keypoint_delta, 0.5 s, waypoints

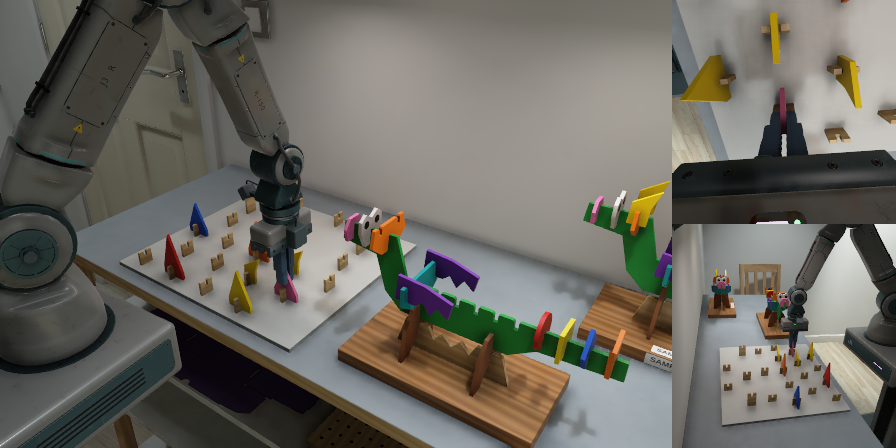R -105 592 893, 0 100 0, 60 0 80, 5. Base. Camera 653, -1 48 88, 100 2 0

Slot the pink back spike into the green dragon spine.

R501434494503499504497499496 B500500500
